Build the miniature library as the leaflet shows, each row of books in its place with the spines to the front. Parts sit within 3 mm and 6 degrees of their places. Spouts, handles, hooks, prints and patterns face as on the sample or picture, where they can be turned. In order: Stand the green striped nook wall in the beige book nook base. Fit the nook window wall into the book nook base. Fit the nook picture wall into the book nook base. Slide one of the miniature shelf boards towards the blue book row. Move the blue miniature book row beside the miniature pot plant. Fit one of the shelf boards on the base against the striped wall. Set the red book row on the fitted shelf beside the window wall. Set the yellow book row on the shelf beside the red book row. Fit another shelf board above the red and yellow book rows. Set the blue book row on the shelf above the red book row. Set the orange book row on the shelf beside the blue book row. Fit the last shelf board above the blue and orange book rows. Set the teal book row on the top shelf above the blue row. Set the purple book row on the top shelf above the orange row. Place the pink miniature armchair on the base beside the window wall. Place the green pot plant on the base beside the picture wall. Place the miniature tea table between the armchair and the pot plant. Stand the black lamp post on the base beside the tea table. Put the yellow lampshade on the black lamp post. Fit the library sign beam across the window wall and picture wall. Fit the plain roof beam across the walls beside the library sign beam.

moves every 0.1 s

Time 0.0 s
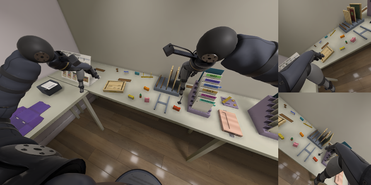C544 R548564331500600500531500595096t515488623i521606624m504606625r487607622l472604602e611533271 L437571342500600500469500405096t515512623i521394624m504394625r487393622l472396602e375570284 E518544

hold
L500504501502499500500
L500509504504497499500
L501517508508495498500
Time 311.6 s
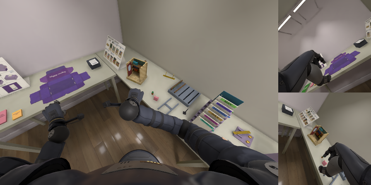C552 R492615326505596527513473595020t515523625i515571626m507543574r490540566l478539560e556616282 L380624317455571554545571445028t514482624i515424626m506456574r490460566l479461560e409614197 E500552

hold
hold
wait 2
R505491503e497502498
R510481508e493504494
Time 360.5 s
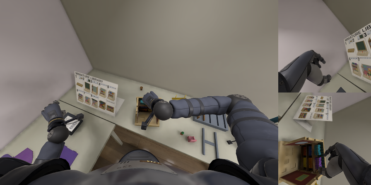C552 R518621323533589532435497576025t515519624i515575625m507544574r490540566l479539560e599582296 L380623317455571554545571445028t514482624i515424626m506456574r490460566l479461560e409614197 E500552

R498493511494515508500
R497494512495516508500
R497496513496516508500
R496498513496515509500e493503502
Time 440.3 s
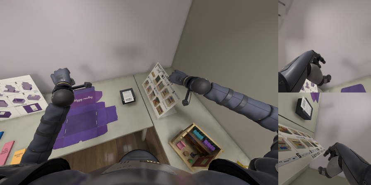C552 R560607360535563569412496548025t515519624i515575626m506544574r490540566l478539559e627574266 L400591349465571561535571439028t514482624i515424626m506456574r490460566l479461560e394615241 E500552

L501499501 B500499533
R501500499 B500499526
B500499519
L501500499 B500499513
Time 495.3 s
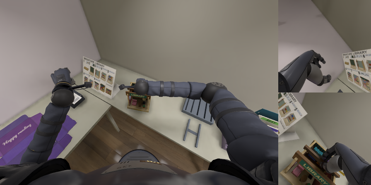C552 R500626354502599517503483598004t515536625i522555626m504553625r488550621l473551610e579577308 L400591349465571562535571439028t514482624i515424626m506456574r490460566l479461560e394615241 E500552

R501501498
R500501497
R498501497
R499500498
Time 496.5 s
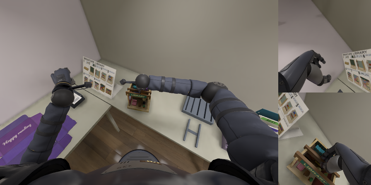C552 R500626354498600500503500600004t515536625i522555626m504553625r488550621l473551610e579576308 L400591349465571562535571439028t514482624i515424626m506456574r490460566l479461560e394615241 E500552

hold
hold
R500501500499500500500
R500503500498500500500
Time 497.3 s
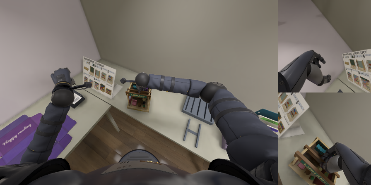C552 R500628354499600496503504600005t516534625i522556626m504553625r487550622l473551610e578577308 L400591349465571562535571439028t514482624i515424626m506456574r490460566l479461560e394615241 E500552

Rt500498500i500503500m500502500r500503500l500503500
R501498499t500497499i500504499m500504500r500504500l500504500
R500492500t500496500i500504500m500505500r500505500l500505500e502493502
R500485500i500505500m500507500r500509500l500509500
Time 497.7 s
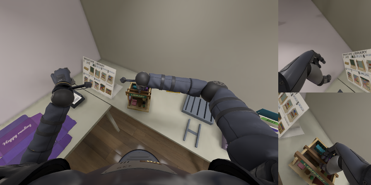C552 R500626354499600497503503600013t516531625i522560626m504558625r487555621l473556610e579575309 L400591349465571562535571439028t514482624i515424626m506456574r490460566l479461560e394615241 E500552

R500480500t500499500i499504500r500509500
R500480500i499502500l500506500
R500485500l500504500
R500491500t499500500
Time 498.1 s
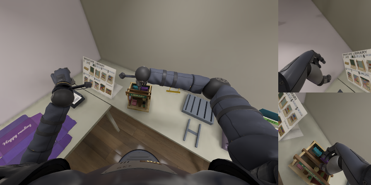C552 R500619354499600497503503600017t516531624i521563626m504562625r487563622l473564610e579572310 L400591349465571562535571439028t514482624i515424626m506456574r490460566l479461560e394615241 E500552

R500496500
hold
hold
Rt504502500i500504500m500501501
Rt527514497i501525501m500513504r500506502l499501500
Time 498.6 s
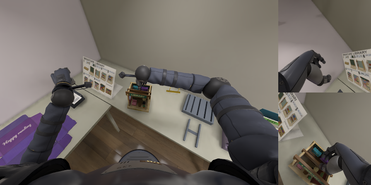C552 R500618354499600497503503600018t518531625i521566626m504563626r487563622l473565610e579571310 L400591349465571562535571439028t514482624i515424626m506456574r490460566l479461560e394615241 E500552

Rt546532484i503554492m499546504r498527503l497508500
Rt545547468i505565479m500573488r496555495l492528496
Rt520554458i504550473m500566479r496565480l487546484
Rt496544464i503527478m501538480r497549477l490542480
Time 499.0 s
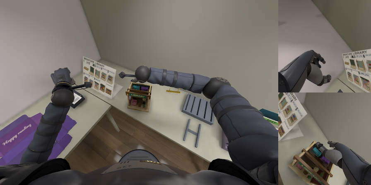C552 R500618354499600497503504600037t569586588i526636606m504640615r483627613l462603601e579571310 L400591349465571562535571439028t514482624i515424626m506456574r490460566l479461560e394615241 E500552

Rt487527478i501512487m501514489r499524483l495525484
Rt491509493i499503496m500502498
Rt498495504i494482515m499479512r500495503l500501499
Rt496479512i490447528m499432514r502452517l502482511
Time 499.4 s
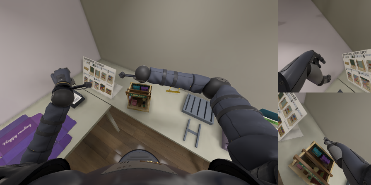C552 R500618354499600497503503600016t557599578i522629612m504633618r483635608l459617591e579571310 L400591349465571562535571439028t514482624i515424626m506456574r490460566l479461560e394615241 E500552

Rt486465513i493422521m501405481r506412495l511440509
Rt472457504i497430507m503426454r507413457l517425479
Rt472463495i501460497r504453449l513447460
Rt479475493i501485497m501494481l509482465
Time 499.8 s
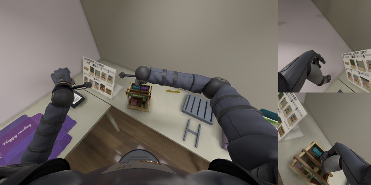C552 R500618354499600497503503600000t530552585i517550625m506544580r490540574l476540569e579571310 L400591349465571562535571439028t514482624i515424626m506456574r490460566l479461560e394615241 E500552

Rt490489497i500496499m500498493r501499492l503498485
Rt493497496i500498500m500500495r500500495l501500495
R504500499501500500500t497499498r500501495l500500497
R511500497504500500500r500501497
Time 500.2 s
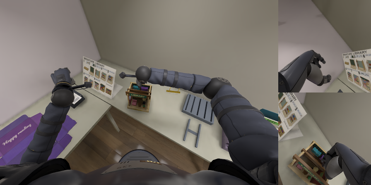C552 R502618354499600498503502600000t521545581i517548624m506544574r490540567l477539560e580571310 L400591349465571562535571439028t514482624i515424626m506456574r490460566l479461560e394615241 E500552

R521502494509499500500t499499499
R530503491513499499500i500499500e532501487
R534505489514500499500
R531507489513500499500i500500501
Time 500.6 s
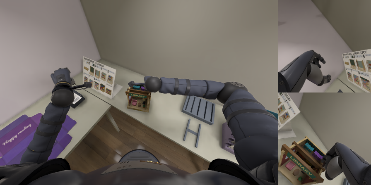C552 R514619351500599516503484599000t521544580i517547624m506544574r490540566l477539560e592572305 L400591349465571562535571439028t514482624i515424626m506456574r490460566l479461560e394615241 E500552

R522512492509500499500
R510516497
R502516500501500500500
R500515501
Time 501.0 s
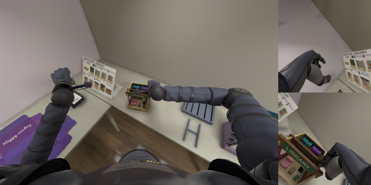C552 R518626350500597522502478597000t521544580i517547624m506544574r490540566l477539560e597576300 L400591349465571562535571439028t514482624i515424626m506456574r490460566l479461560e394615241 E500552

R500513500
R500513499e498503500
R500517498
R500520499
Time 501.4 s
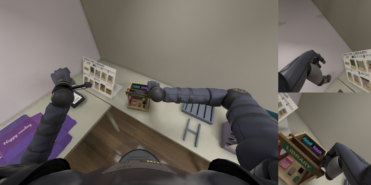C552 R518627351499597525503475597000t521544580i517547624m506544574r490540566l477539560e597577301 L400591349465570562535571439028t514482624i515424626m506456574r490460566l479461560e394615243 E500552

R500521500i499503501
hold
R501517499
R501510499
R501499500
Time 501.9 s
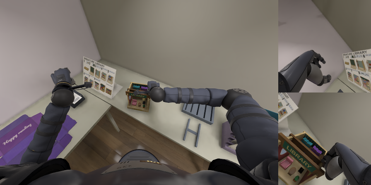C552 R518626351500597524502476597000t521544580i517548625m506544574r490540566l477539560e597577301 L400591349465570562535571439028t514482624i515424626m506456574r490460566l479461560e394615242 E500552

R501486501
R500476501e501485505
R500473500i500499500
R500479498
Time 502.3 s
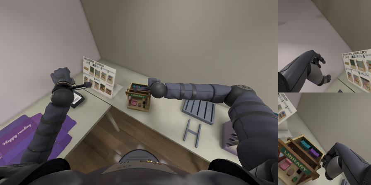C552 R518618350500597522502478597000t521544580i517549625m506544574r490540566l477539560e598572301 L400591349465570562535571439028t514482624i515424626m506456574r490460566l479461560e394615241 E500552

R500487499
R500494501
R500498501
hold
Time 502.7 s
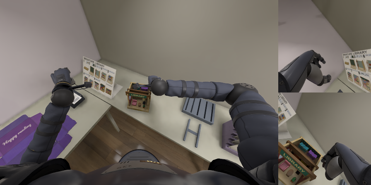C552 R518615350500598522502478597000t521544580i517548625m506544574r490540566l477539560e598571301 L400591349465571562535571439028t514482624i515424626m506456574r490460566l479461560e394615241 E500552

hold
hold
R490501499
R479501499
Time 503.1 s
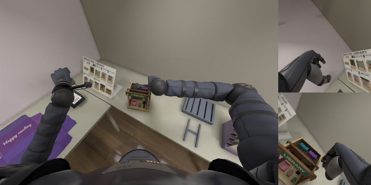C552 R516615350500597522502478597000t521544580i517548625m506544574r490540566l477539560e596571302 L400591349465570562535571439028t514482624i515424626m506456574r490460566l479461560e394615241 E500552

R467501498
R457502497e458505517
R450502497e451504517
R448502497e448505514
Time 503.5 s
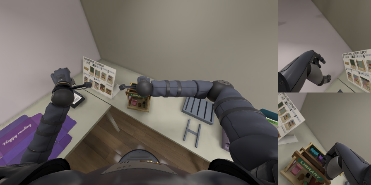C552 R499616349500598522502478597000t521544580i517548625m506544574r490540566l477539560e580574309 L400591349465571562535571439028t514482624i515424626m506456574r490460566l479461560e394615241 E500552

R451502496e450505510
R457504496e456504506
R472509498
R488515499
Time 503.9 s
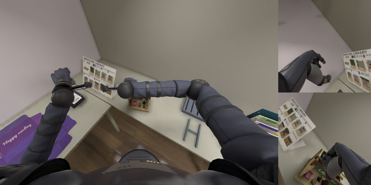C552 R482617348500598522502478597000t521544580i517548625m506544574r490540566l477539560e562576312 L400591349465571562535571439028t514482624i515424626m506456574r490460566l479461560e394615241 E500552

R498517500
R500515499500500500500
R501513500i500499500
R501515499
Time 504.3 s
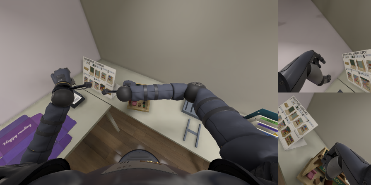C552 R480623348500597523503477597000t521544580i517547624m506544574r490540566l477539560e561579311 L400591349465570562535571439028t514482624i515424626m506456574r490460566l479461560e394615241 E500552

R501518499i500501500
R501521499
R501521500498500499500
R501519499
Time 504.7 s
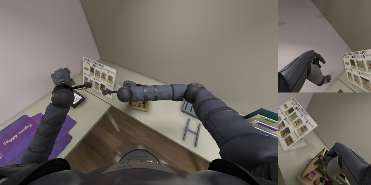C552 R480623349499597525503475597000t521544580i518545624m506544574r490540566l477539560e560580312 L400591349465570562535571439028t514482624i515424626m506456574r490460566l479461560e394615242 E500552

R501511499
R501500499e500495502
R501488500i499503501e500489504
R501477500
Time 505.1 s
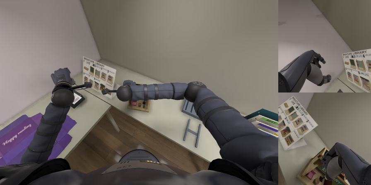C552 R481621347501597522503478597000t521544580i518546624m506544574r490540566l477539560e561578311 L400591349465571562535571439028t514482624i515424626m506456574r490460566l479461560e394615241 E500552

R501476499i500502501
R501485498
R500494500
hold
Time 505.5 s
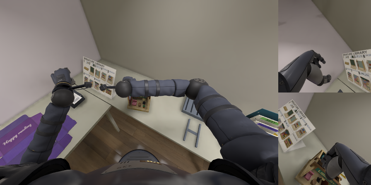C552 R481614348501597523503477597000t521544580i518548625m506544574r490540566l477539560e561575312 L400591349465570562535571439028t514482624i515424626m506456574r490460566l479461560e394615241 E500552

hold
hold
R509497495
R519494491
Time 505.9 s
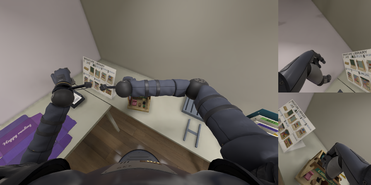C552 R481615347501597522503478597000t521544580i518548625m506544574r490540566l477539560e562575312 L400591349465571562535571439028t514482624i515424626m506456574r490460566l479461560e394615241 E500552

R530492486
R538490483e536494496
R542488481e540492494
R543488480e541494490
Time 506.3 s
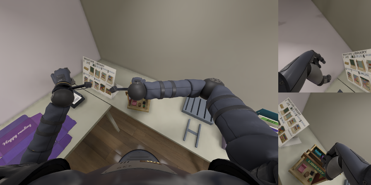C552 R497610340500597523503477597000t521544580i518548625m506544574r490540566l477539560e577573310 L400591349465571562535571439028t514482624i515424626m506456574r490460566l479461560e394615241 E500552

R543488479e541494487
R541488480e540492486
R537490483
R530492486
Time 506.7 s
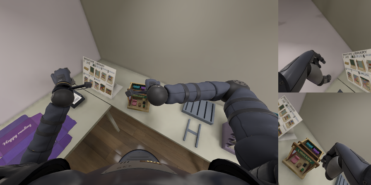C552 R514605332500597523503477597000t521544580i518548625m506544574r490540566l477539560e594570304 L400591349465571562535571439028t514482624i515424626m506456574r490460566l479461560e394615241 E500552

R520495491
R511497495
hold
hold
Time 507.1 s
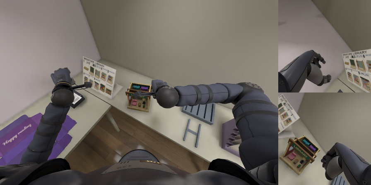C552 R520603329500597523503477597000t521544580i518548625m506544574r490540566l477539560e600569301 L400591349465571562535571439028t514482624i515424626m506456574r490460566l479461560e394615241 E500552

hold
hold
hold
Rt500500508i499509502m500500504
Rt498492529i499528504m499501520r499498513l501498505
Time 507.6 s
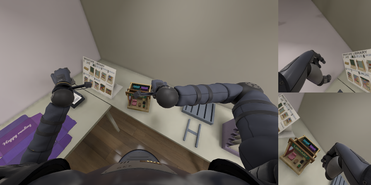C552 R520603329501597522503478597000t521544582i517550625m506544575r490540566l477539560e600569301 L400591349465571562535571439028t514482624i515424626m506456574r490460566l479461560e394615241 E500552

Rt496468542i501544502m498522542r498508537l501500526
Rt495449533i503541499m498555544r497544553l497525546
Rt497455514i504531495m499553528r498561540l493560537
Rt499473499i503516496m500538508r499550516l493559516
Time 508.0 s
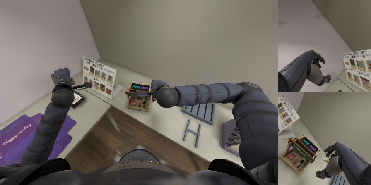C552 R520603329501597522503478597080t516499625i519598626m504589625r487577622l474564608e600569301 L400591349465571562535571439028t514482624i515424626m506456574r490460566l479461560e394615241 E500552

Rt500489498m500517500r501526500l498539496
Rr500513498l500515494
hold
hold
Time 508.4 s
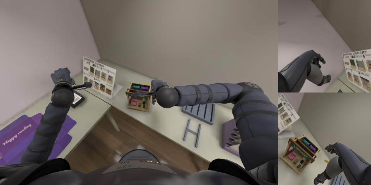C552 R520603329501597522503478597096t516488623i521606624m504606625r488606622l472603603e600569301 L400591349465571562535571439028t514482624i515424626m506456574r490460566l479461560e394615241 E500552

hold
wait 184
Lt500506500i500494500
Lt500515500i500486500
Lt500522500i500479500
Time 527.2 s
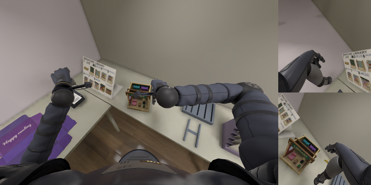C552 R520603329501597522503478597096t516488623i521606624m504606625r487607622l472604603e600569301 L400591349465571562535571439042t514492625i515413626m506456574r490460566l479461560e394615241 E500552

Lt501524498i501479498
Lt501516498i501485497
hold
hold
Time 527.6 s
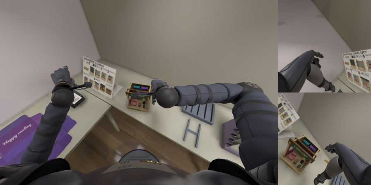C552 R520603329501597522503478597096t516488623i521606624m504606625r487607622l472604603e600569301 L400591349465571562535571439071t515512623i516395624m506456574r490460566l479461560e394615241 E500552

hold
hold
hold
hold
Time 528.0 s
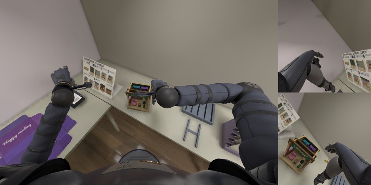C552 R520603329501597522503478597096t516488623i521606624m504606625r487607622l472604603e600569301 L400591349465571562535571439072t515512623i516394623m506456574r490460566l479461560e394615241 E500552

hold
hold
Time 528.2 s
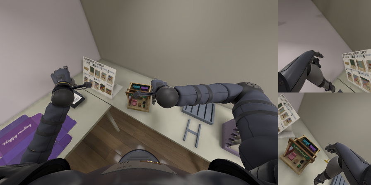C552 R520603329501597522503478597096t516488623i521606624m504606625r487607622l472604603e600569301 L400591349465571562535571439072t515512623i516394623m506456574r490460566l479461560e394615241 E500552

hold
hold
hold
hold
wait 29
done
